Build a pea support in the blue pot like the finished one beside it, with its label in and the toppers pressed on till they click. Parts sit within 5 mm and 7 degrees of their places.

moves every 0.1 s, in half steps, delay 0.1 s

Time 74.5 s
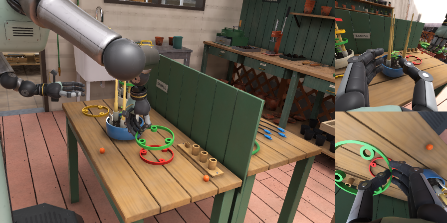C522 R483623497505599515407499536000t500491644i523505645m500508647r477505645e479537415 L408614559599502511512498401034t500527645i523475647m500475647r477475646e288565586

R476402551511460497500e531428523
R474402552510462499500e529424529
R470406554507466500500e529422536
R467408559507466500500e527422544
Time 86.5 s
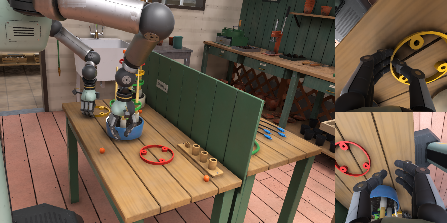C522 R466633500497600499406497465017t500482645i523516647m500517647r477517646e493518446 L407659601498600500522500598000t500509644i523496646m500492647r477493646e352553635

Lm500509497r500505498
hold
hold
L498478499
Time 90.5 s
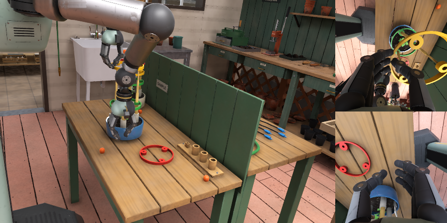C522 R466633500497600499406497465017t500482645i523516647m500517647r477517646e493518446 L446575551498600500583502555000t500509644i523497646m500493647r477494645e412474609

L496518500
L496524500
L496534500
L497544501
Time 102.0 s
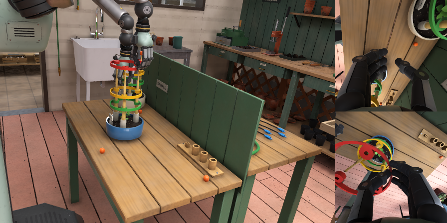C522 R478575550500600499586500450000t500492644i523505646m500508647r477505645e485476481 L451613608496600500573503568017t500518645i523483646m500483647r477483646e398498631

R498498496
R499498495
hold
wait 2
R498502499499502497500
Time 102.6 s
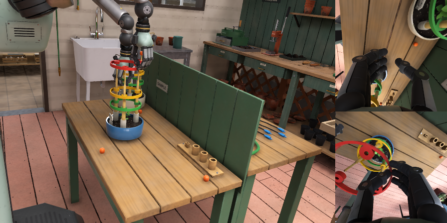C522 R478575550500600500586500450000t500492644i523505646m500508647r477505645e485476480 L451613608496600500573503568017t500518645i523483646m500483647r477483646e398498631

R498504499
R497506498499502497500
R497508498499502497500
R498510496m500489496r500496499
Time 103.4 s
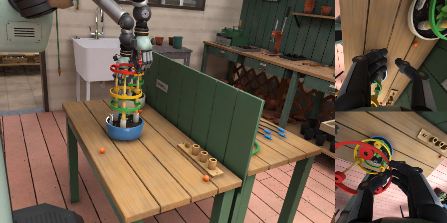C522 R477579550503600499586497448000t500492644i523505646m500507647r477505646e485478482 L451613608496600500573503568017t500518645i523483646m500483647r477483646e398498631

hold
hold
R499514497
R499532497
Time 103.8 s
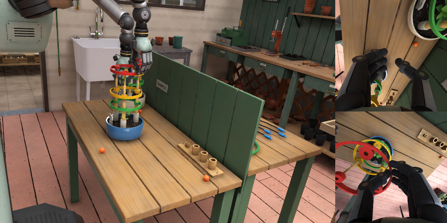C522 R477580550503600499586497448000t500492644i523505646m500507647r477505646e485479483 L451613608496600500573503568017t500518645i523483646m500483647r477483646e398498631

R498542496
R499540497
R498534499
R497530498
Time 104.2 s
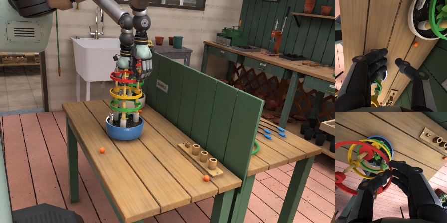C522 R478589550503600499586497448000t500492644i523505646m500507647r477505646e486483484 L452613608496600500573503568017t500518645i523483646m500483647r477483646e398498631

R498516496
hold
Rt500512495i500496499m500489495r500496498
hold
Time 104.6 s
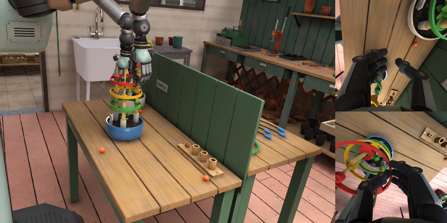C522 R477592550503600499586497448000t500492644i523505646m500507647r477505646e487486485 L451613608496600500573503568017t500518645i523483646m500483647r477483646e398498631

Rt500509496i500497498m500491496r500497498 L496498500
Rt500503499i500499499m500497499r500499500 L476498504e483508513
R498496499t500500499i500500499m500501500r500501500 L453496512e460516527
R498478499t500499499i500501500 L432494520
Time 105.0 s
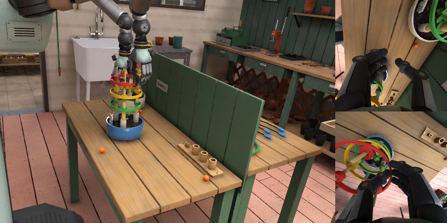C522 R478592550503600499586497448000t500491645i523505646m500508647r477506646e487486485 L448613609496600500573503568017t500518645i523483646m500483647r477483646e396498632

R500462496m500501500r500501500 L417494525
R520466482t500499500i500501500m500501500r500501500 L418496523
R538480467502504501500t500499500i500502500m500501500r500502500 L429500518e431518529
R540488449511516497500t500496500i500506500m500505500r500506500e515492432 L448502513e445522518
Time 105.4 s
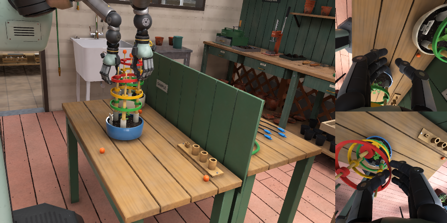C522 R480586548503600499585497448006t500486646i523506646m500509647r477507646e487483482 L431613614496600500573503568017t500518645i523483646m500483647r477483646e381499640

R529494433519532495500t500495498i500510500m500508499r500509500 L464502509
R497516419516548508500t500493497i500512500m500510499r500512500 L484500500
R467544415513560522500t500490500i500513501m500511500r500513501
R457566428505562531500t500490500i500512500m500511500r500512500
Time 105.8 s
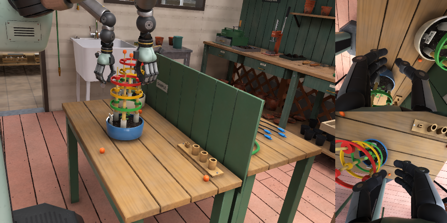C522 R482588534501600509568506427021t500479644i523517646m500518646r477517646e491484463 L425613616496600500573503568017t500518645i523483646m500483647r477483646e372502643

R456580441497562536500i500508500r500508500
R453586453494562534500
R450590458491566530500
R448592459487570525500e503568476
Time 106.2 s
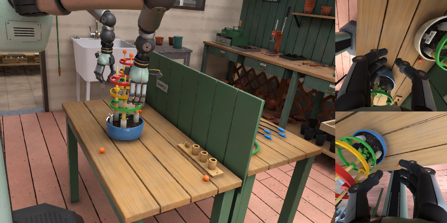C522 R472605522482598512524516404037t500472645i523526646m500527647r477526646e494499448 L425613616496600500573504568017t500518645i523483646m500483647r477483646e372502643

R443592463484572519500
R440590468482574510500
R437590474481576505500
R436590478478578498500
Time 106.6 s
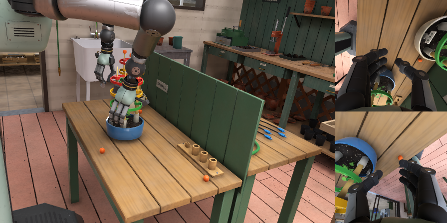C522 R460625515477597512469504405038t500471645i523527646m500527647r477527646e494515444 L425613616496600500573503568017t500518645i523483646m500483647r477483646e372502643

R437590481475578494500
R446586489477570488500
R457578493478558487500e484566572 L498498499
R473560495483542490500
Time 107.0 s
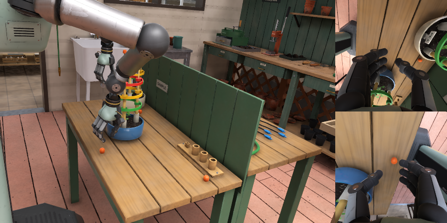C522 R448644511487599505424493435038t500471645i523527646m500527647r477527646e492532452 L425613616496600500573503568017t500518645i523483646m500483647r477483646e372502643

R488538497490526494500
R495520497493514496500
R498508499
hold
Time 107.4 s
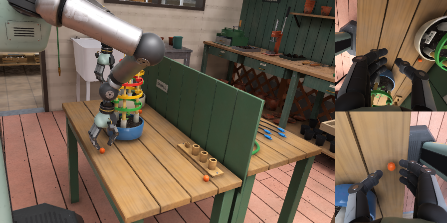C522 R445652511492600499414492450038t500471645i523527646m500527647r477527646e489539461 L425613616496600500573504568017t500518645i523483646m500483647r477483646e372502643

R499500497
hold
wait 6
R498514499t500503500i500497500m500497500r500498500
R498528499t500502500i500499500m500499500r500499500
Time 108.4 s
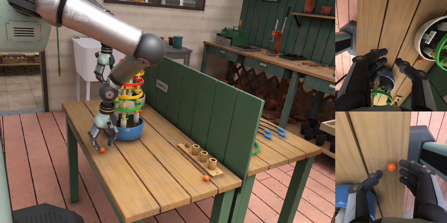C522 R445652511492600499414492450038t500471645i523527646m500527647r477527646e489540461 L425613616496600500573504568017t500518645i523483646m500483647r477483646e372502643

R496530500501502498500t500506499i500497500m500497500r500498500
R497524498t500502500i500499500
R497514498t500502500i500499500
Rt500506498i500496499m500496499r500497499
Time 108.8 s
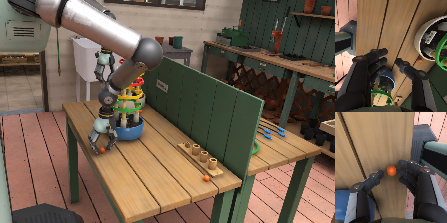C522 R445658511492600499413493451032t500475644i523524646m500524646r477525646e487543462 L425613616496600500573504568017t500518645i523483646m500483647r477483646e372502643

Rt500500501i500500501m500499500r500501500
Rt500500501i500499501r500500501
Rt500502501i500497500m500497500r500497501
Rt500504500i500494499m500496500r500493500
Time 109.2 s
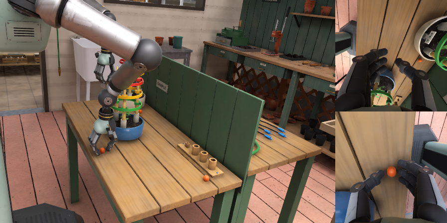C522 R445659511492600499413493451029t500476645i523523647m500523646r477525646e487544462 L425613616496600500573504568017t500518645i523483646m500483647r477483646e372502643

Rt500505500i500494500m500496500r500495500
Rt500505500i500495500m500496500r500495500
Rt500504500i500496500m500496500r500496500
Rt500501500i500499500m500499500r500499500
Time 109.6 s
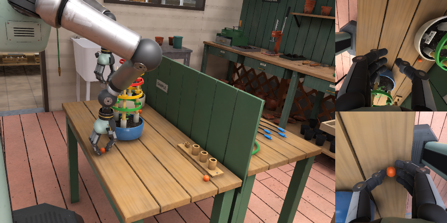C522 R445659511492600499413493451020t500481645i523517647m500518646r477518647e487544462 L425613616496600500573504568017t500518645i523483646m500483647r477483646e372502643

Rt500505498i500498499m500498499r500499499
Rt500509496i500497498m500495498r500497498
Rt500510496i500496498m500494498r500496498
Rt500509497i500496499m500492498r500496499
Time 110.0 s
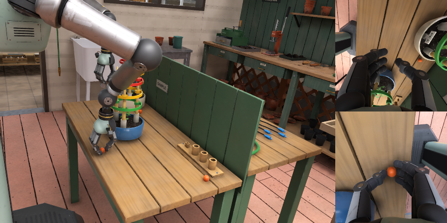C522 R445659511492600499413493451018t500484644i523514645m500519647r477515645e487544462 L425613616496600500573504568017t500518645i523483646m500483647r477483646e372502643

hold
Rm500490497
Ri500499500m500489496r500499500
Ri500499500m500488496r500499500
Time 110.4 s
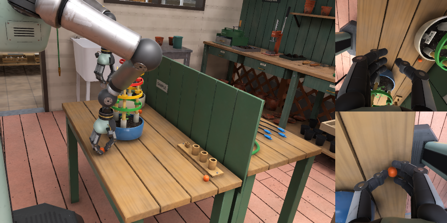C522 R445659511492600500413493451017t500486643i523511645m500520647r477512645e487544462 L425613616496600500573504568017t500518645i523483646m500483647r477483646e372502643

R499496497
R499480497500502500500
R499460502500506500500
R495434509503514499500
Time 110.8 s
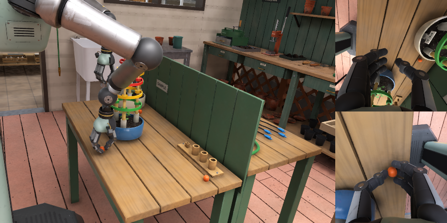C522 R445656511492600499413493452017t500485643i523510645m500520647r477511644e488543461 L425613616496600500573504568017t500518645i523483646m500483647r477483646e372502643

R491414518503522499500e515458502
R488402523503526499500e515452514
R487400529501526498500e513452524
R486400536500526500500e511452532
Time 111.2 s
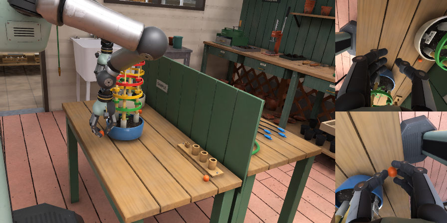C522 R443638515493600503406495467017t500485643i523510645m500520647r477511644e491535462 L425613616496600500573504568017t500518645i523483646m500483647r477483646e372502643

R485398537500524500500e510442541
R486400538500524500500e509420552
R487400541500522500500e506406552
R489400545501522503500e499398548
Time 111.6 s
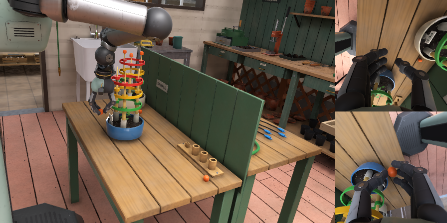C522 R441616524494600505401495484017t500485643i523510645m500520647r477511644e493522470 L425613616496600500573504568017t500518645i523483646m500483647r477483646e372502643

R491402546500520504500e492410537
R493406550498518503500e489410533
R498408555497518505500e484410530
R503414560498516508500e481428524 L499496497
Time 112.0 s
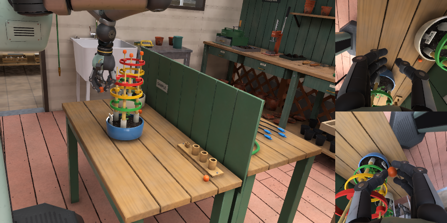C522 R439595535492600505400492498017t500485643i523510645m500520647r477511644e491501479 L425613616496600500573504568017t500518645i523483646m500483647r477483646e373502643

R511418567498516508500
R523428574498514508500
R531442577499512506500t500506499i500499500m500487496e476458532
R535458577500512504500e471454536
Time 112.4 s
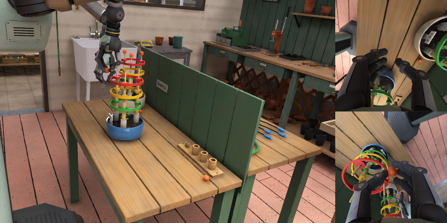C522 R443579551487599504401487510017t500485643i523510645m500520647r477511644e487488485 L425613616496600500573504568017t500518645i523483646m500483647r477483646e373501643

R535470570501510503500
R525484548502510501500
R516494528502510497500
R509500512502506497500r500499500
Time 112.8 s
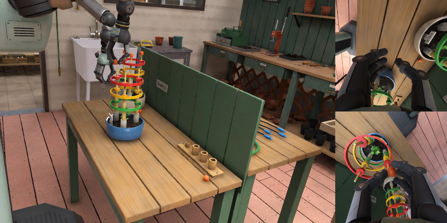C522 R449574564486599505403485518017t500484645i523509644m500519647r477511644e482482492 L425613616496600499573504568017t500518645i523483646m500483647r477483646e372502643

R504500505
R500500500503502499500t500506498
R498498499t500505498i500501501m500490497r500500501
R499498497m500491497r500501501
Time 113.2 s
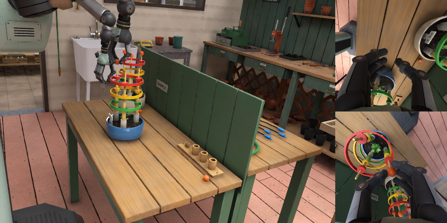C522 R450574566487599506403486520017t500484645i523509645m500519647r477511645e482482493 L425613616496600500573504568017t500518645i523483646m500483647r477483646e372502643

R499498497500500500500t500504499
Ri500501500r500501500
Rt500503499m500492498
Rt500503499i500502500m500493498r500502500
R499504497m500494499r500502501
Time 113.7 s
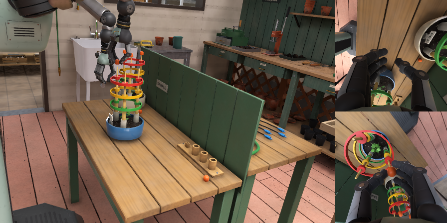C522 R450574566487599506403486520017t500484645i523510645m500519647r477512645e482482493 L425613616496600500573504568017t500518645i523483646m500483647r477483646e372502643

R499508497m500492498
R501510498t500505498i500499500r500499500
R501510498498500499500
R499510497
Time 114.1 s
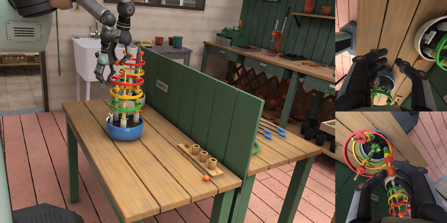C522 R451576566487599506403486520018t500483645i523512645m500518647r477513646e482483494 L425613616496600500573504568017t500518645i523483646m500483647r477483646e372502643

R498510499m500493498
R498510499t500504499r500501500
R499510497i500501500
R500510496t500503499
